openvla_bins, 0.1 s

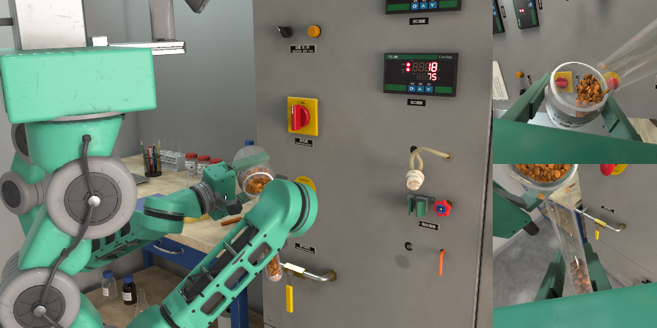R 39 151 1076, -12 34 93, 98 -8 15, 31. L 36 20 1129, 82 -33 47, -3 80 60, 78. Base. Camera 649, -4 -97 -25

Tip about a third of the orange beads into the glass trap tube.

128 128 128 128 128 128 0 128 129 129 123 128 127 178 128 128 128
